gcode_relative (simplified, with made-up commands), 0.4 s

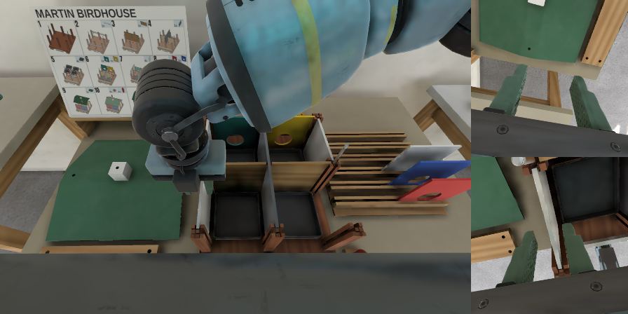R 348 72 963, 1 1 -100, 1 -100 -1, 30. L 424 410 1103, -1 1 -100, -100 -2 1, 50. Base. Head 0 56. Camera 178 0 1316, 57 0 -82, 0 -100 0

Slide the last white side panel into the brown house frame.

T1 G91 G1 X0.1 Y0.2 Z5.3
M100 (base) -0.2 -0.5 0.0
